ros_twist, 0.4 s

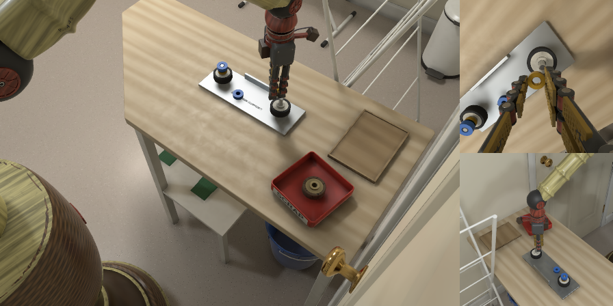R 783 -101 114, 0 0 -100, -53 -85 0, 26. Camera 184 -571 926, 37 42 -83, 71 -70 -3

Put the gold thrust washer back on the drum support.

twist: {linear: {x: 0.013, y: -0.037, z: -0.021}, angular: {x: 0.00, y: 0.00, z: 0.00}}
gripper: {position: 0.015}
